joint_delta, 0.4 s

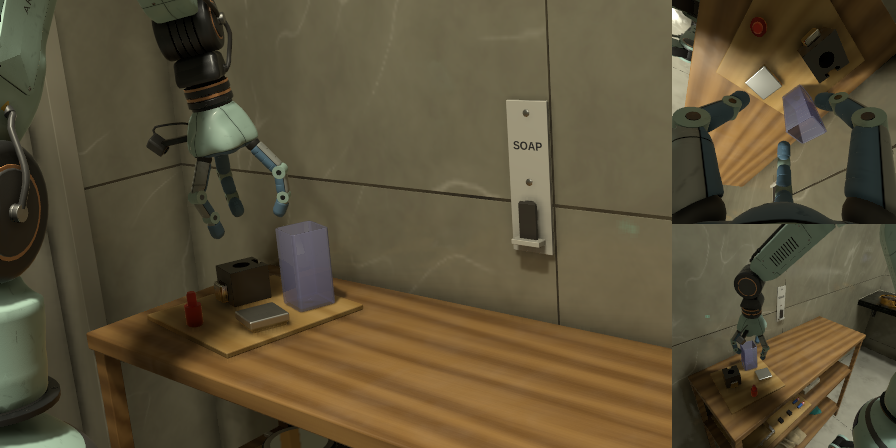R joints -27 16 109 -18 42 36, 421 183 153, 14 -8 -99, 99 7 13, 81, tips 0 -51 147, 41 23 147, -41 23 147. Torso joints 246. Base. Camera -345 -784 448, 67 70 -25, 70 -71 -10

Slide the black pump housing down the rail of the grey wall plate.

R432574460453456793505t500501500i504502500m496502500 B500500500
